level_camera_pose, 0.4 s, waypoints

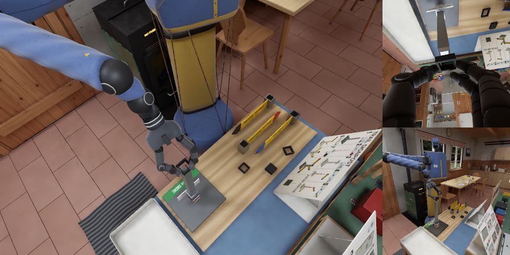R -94 732 305, 37 83 -42, 85 -12 51, 31, tips 0 -28 176, 15 30 179, -15 19 176. Base. Camera 1922, -8 85 52, 100 10 0
R477683326537583458585488551031t500500500i500500500m500500500 B500500500

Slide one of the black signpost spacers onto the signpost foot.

R476720326540583460585484551016t500507498i500486496m500499500
